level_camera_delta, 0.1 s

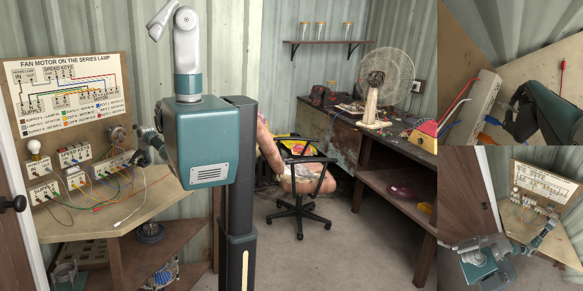R -436 665 1461, -65 73 -19, 46 59 67, 2, tips 18 34 106, 19 57 108, 7 45 64, -10 43 57, -22 42 51. Base. Camera 1520, 0 35 94, 100 0 0

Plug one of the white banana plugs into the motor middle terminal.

R496498503502491502499t501502499i501495497m500500500r500501499l501499500 B500500500
